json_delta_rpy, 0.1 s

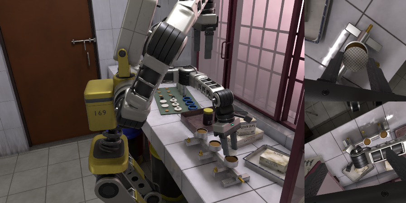R 303 -157 1324, 0 0 -100, 0 100 0, 110. L 419 -201 943, 14 -20 -97, -83 -55 0, 45. Base. Camera 40 -963 1506, 10 91 -40, 99 -12 -4

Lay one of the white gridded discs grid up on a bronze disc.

{"left": {"position": {"x": 0.6, "y": -1.6, "z": -5.4}, "grip": 0.37}}
